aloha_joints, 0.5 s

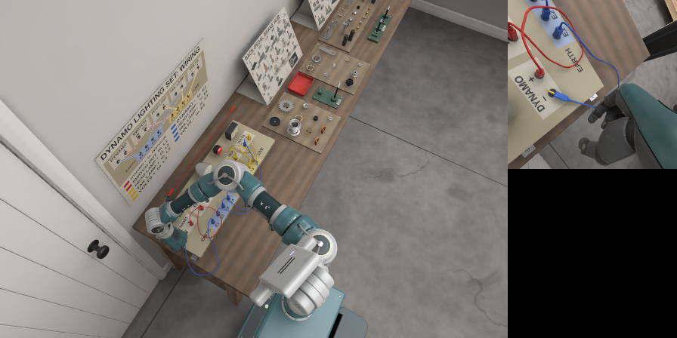R joints 89 19 -121 73 -69 68 27, 560 -52 87, 36 21 -91, -88 -27 -40, 13, tips 15 27 124, 15 67 126, 7 44 74, -10 40 66, -21 39 59. Torso joints 876. Base. Camera 112 157 1482, 20 -41 -89, -88 -48 2
[1.549, 0.324, -2.112, 1.272, -1.204, 1.194, 0.474, 0.14, 0.015, 0.027, 0.124, 0.015, 0.067, 0.126, 0.007, 0.044, 0.074, -0.010, 0.040, 0.066, -0.021, 0.039, 0.059, 0.876, 0.000, 0.000, 0.000]

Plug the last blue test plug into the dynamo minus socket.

[1.375, 0.013, -2.177, 0.909, -1.492, 1.658, 0.591, 0.15, 0.015, 0.027, 0.124, 0.015, 0.067, 0.125, 0.007, 0.044, 0.074, -0.010, 0.040, 0.066, -0.021, 0.039, 0.059, 0.877, 0.000, 0.000, 0.000]
